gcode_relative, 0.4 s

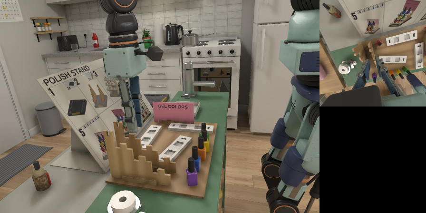R 501 445 149, -1 1 -100, 0 -100 -1, 22. Base. Camera 271 905 376, 31 -88 -35, -95 -30 -8

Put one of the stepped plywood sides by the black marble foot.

G91 G1 X2.8 Y-3.0 Z-41.4 A-0.4 B-0.2 C-0.5 S22.2
